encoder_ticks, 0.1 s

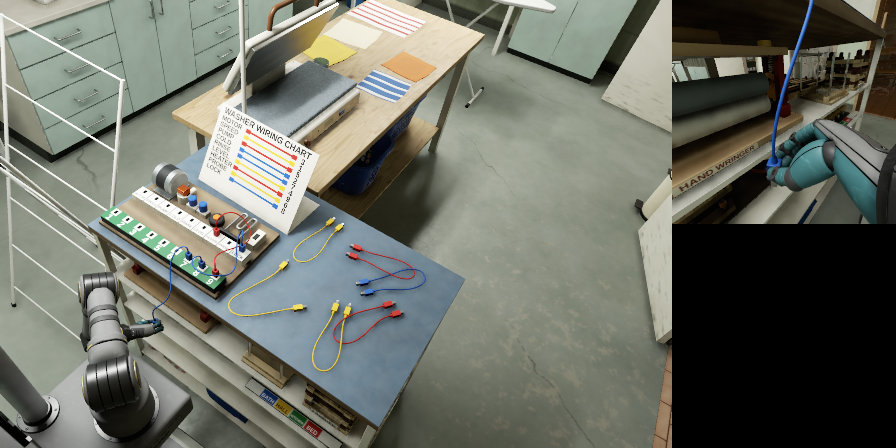R joints -54 84 14 92 80 -72 53, 355 272 677, 68 29 -67, 42 -91 3, 10, tips 13 28 104, 18 50 105, 4 50 105. Torso joints 574. Base. Camera -130 -549 2156, 62 28 -73, 53 -84 12
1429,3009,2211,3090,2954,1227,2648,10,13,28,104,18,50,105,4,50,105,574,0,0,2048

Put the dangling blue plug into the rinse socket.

1373,2899,2176,3230,2817,1227,2662,0,14,40,100,17,43,103,4,46,103,574,0,0,2048
